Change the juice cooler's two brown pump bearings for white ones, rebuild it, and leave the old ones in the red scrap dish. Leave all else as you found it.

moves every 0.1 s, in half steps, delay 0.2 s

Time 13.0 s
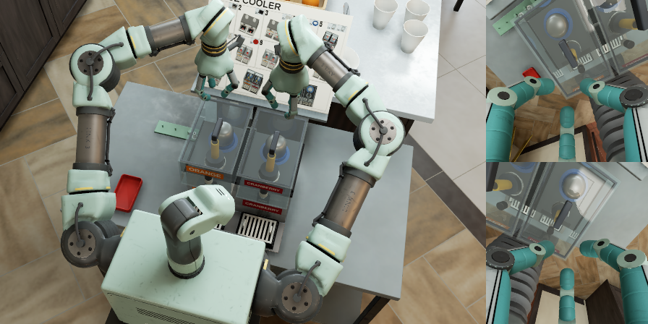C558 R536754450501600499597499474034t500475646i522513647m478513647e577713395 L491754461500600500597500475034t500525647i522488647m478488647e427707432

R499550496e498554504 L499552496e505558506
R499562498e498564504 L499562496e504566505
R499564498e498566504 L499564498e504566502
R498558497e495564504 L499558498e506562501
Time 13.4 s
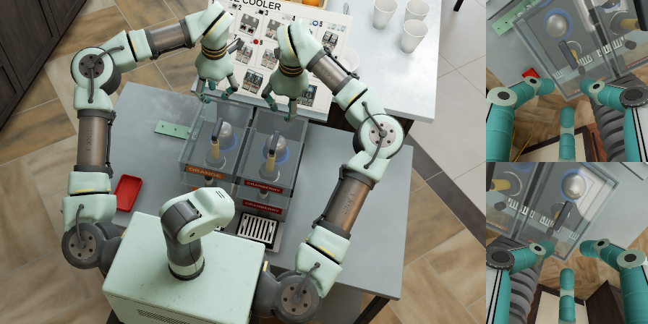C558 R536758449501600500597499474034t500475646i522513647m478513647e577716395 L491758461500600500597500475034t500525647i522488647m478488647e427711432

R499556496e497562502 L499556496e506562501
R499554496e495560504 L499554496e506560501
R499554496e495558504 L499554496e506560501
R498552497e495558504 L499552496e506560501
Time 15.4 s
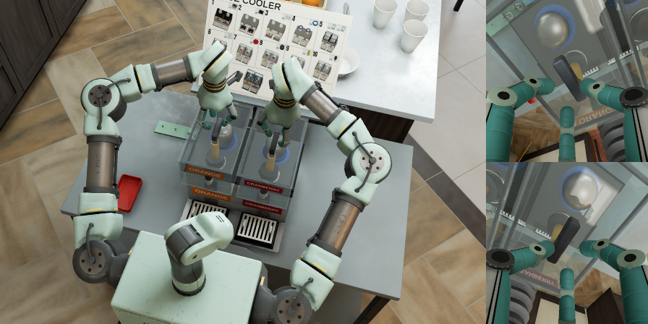C558 R535788450499600500597501475034t500475646i522513647m478513647e579743397 L491787462500600500596500474034t500525647i522488647m478488647e426737435

R499524496 L499524496
hold
hold
hold
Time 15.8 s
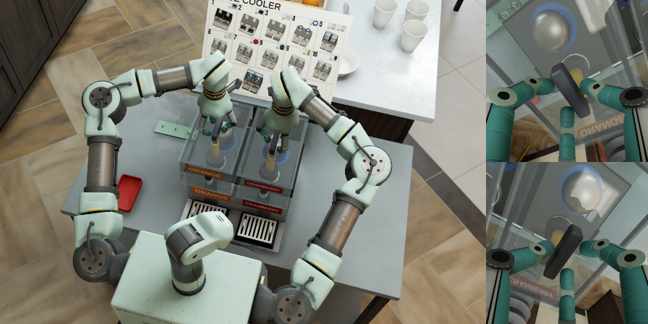C558 R535794450499600500597501475034t500475646i522513647m478513647e581748397 L491794462500600500597500474034t500525647i522488647m478488647e425742436

hold
Rt500504500i496498500m504498500 Lt500496500i496502500m504502500
Rt500508500i493496500m507496500 Lt500491500i493504500m507504500
Rt500507498i491495497m509495497 Lt500493498i491505497m509505497
Rt500514493i482489490m518489490 Lt500499500i498501500m502501500
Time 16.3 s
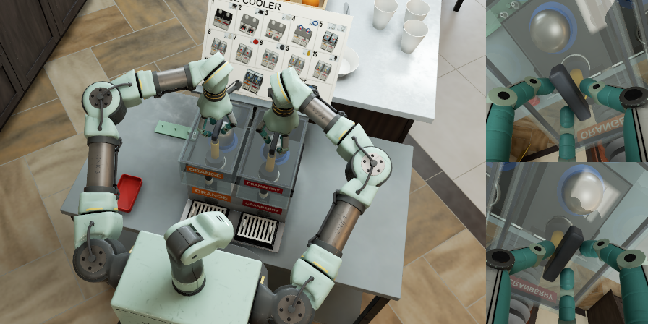C558 R535795450499600500597501475032t500476647i521512647m479512647e581748398 L491795462500600500597500474033t500524647i521488647m479488647e425742437

Rt500521487i475485481m525485481 Lt500498499i497502500m501500500
Rt500523487i477485483m523485483 Lt500488495i489507494m511507494
Rt500525486i484485487m516485487 Lt500479490i477514485m523514485
Ri487485489m514485489 Lt500474485i472517478m528517479
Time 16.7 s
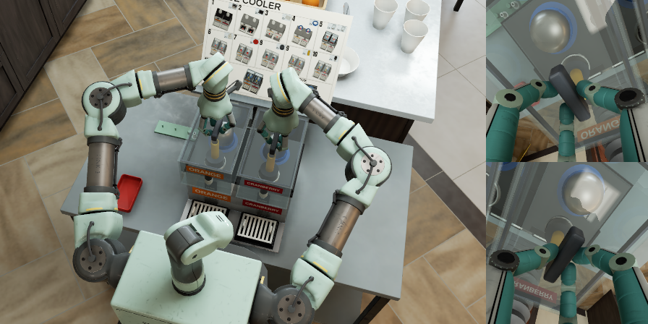C558 R535795450499600500597501475011t500481645i507508642m492508642e581748398 L491795462500600500597500474022t500521647i516490646m484490646e425742437

R499494496i487484489m513484489 L499494498t500474485i479516483m520516484
R502484496 L498484497t500473484i484516486m516516486
R504472495 L495470496t500474485i485517487m515516487
R510460493i488483488m512483488 L486458495t500475486m515517487
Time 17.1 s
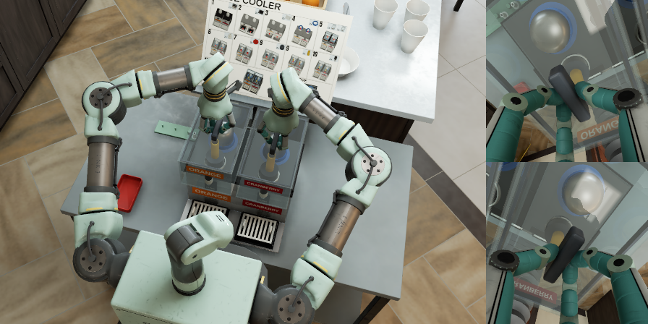C558 R535795450499600500597501475009t500482645i506508642m494508642e581748398 L491795462500600500597500474009t500518646i506492642m494492642e425742437

R520454490 L474452495
R547452483 L445452493t500474485i486518486m514518487
R575454477i489483489 L415454493
R606464471i490482489m511482489 L385466493
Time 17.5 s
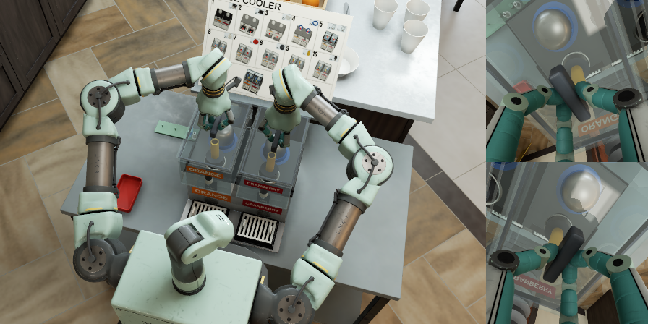C558 R536791450499600500597501475009t500481645i506507642m494507642e581745396 L489791462500600500597500474009t500518646i506492643m494492642e424739435

R625476464 L364478491i487519487m513518487
R637486460e577502433 L352492492
R643496458i491482489m509482489e576508431 L347500492
R643506458e572516432 L348512493i481515483m519515483
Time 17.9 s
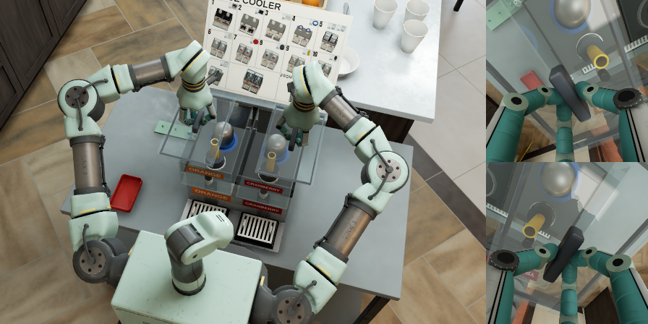C558 R549785447499600501597501475009t500481646i506507642m494507642e589742389 L475786462500600500597500474009t500518646i506493643m494493642e410736432

R642518460 L350524496
R636538461t500526485i492482491m508482490 L354540501
R630558463 L359554505t500475486
R616582469 L367572509
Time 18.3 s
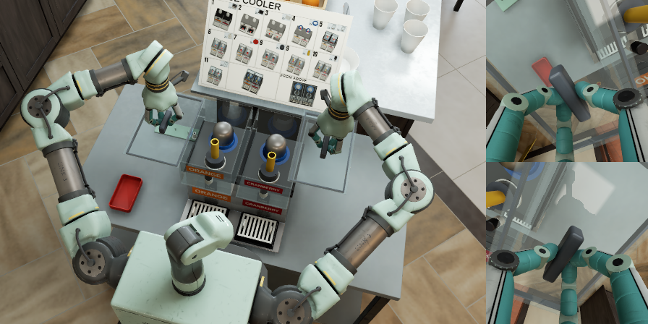C558 R569786441499600501597501475009t500481646i506507642m494507642e601743378 L455786461501600501597500474009t500518646i506492643m494492642e390739426

R601600472t500526484i493482490m507481490 L377586512
R582616476 L388598516
R566628478t500524487i482487484m518487484 L396606517
R554634482 L402612518
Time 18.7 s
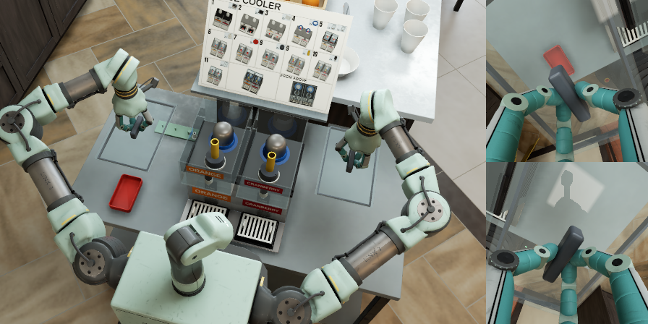C558 R590797436499600500597501475009t500481646i506506642m494506642e610750368 L431797463501600500597500474009t500518646i506492642m494492642e375746419

R548638484 L403614520
R544640485 L405616520
R542640486 L405616520
R542640486 L405618520
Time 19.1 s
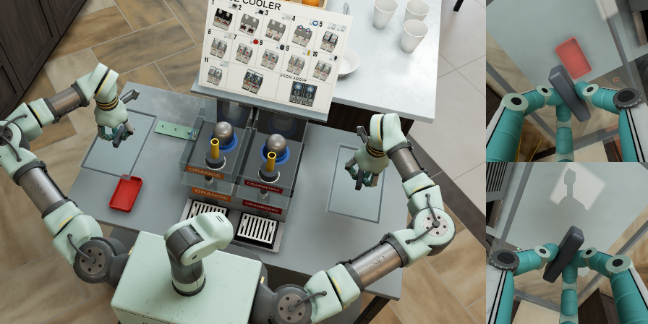C558 R600817433499600500597501475009t500481646i506507642m494507642e615762364 L416814466500600500597500474009t500518646i506492642m494492642e366756415

R540640487 L405618520
R538642487 L405616520
R533642488 L408616521
R526636488 L414620519
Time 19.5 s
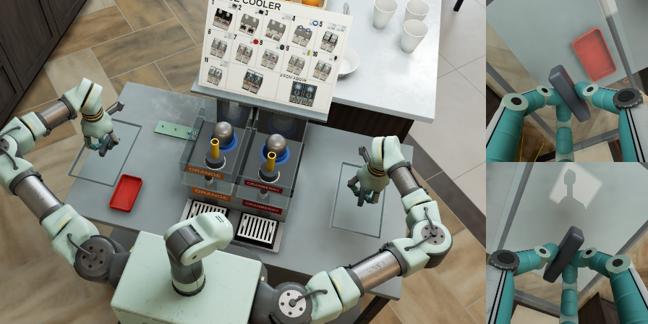C558 R606839432499600500597501475009t500481646i506507642m494507642e617773362 L401833470500600500597500474009t500518646i506492642m494492642e361765412

R518626491i483485485m517485485 L420624517
R511604492 L437626512
R506580495 L452622509
R502560496 L471602504
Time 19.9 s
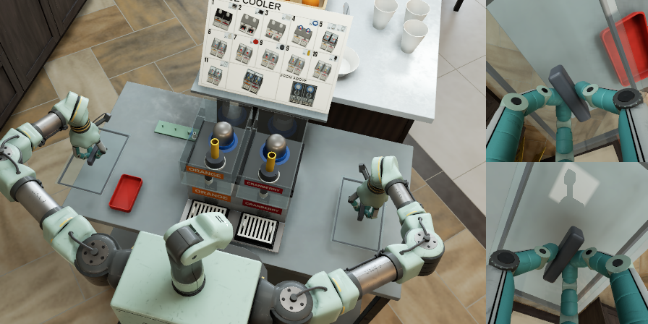C558 R611861430499600500597501475009t500481646i506507642m494507642e616784362 L388852474500600500597499474009t500518646i506492642m494492642e360773411

R500544497 L486580501
R500528497 L494558499
L498544497
L500528497
